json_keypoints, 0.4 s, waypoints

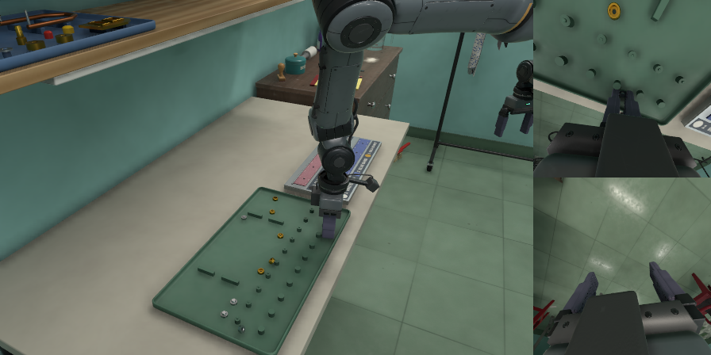R 526 -268 46, 0 0 -100, 0 -100 0, 94. L 195 523 19, 0 0 -100, 91 -42 0, 12. Base. Camera -502 835 627, 83 -19 -52, -23 -97 -1
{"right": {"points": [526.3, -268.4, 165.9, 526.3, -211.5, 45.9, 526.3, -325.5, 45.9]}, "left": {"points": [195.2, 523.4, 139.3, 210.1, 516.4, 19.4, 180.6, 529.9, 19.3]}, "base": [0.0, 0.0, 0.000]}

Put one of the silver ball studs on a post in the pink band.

{"right": {"points": [526.8, -268.3, 166.0, 526.8, -211.3, 46.0, 526.8, -325.3, 46.0]}, "left": {"points": [204.9, 519.0, 162.2, 217.5, 513.1, 42.3, 192.4, 524.6, 42.2]}}
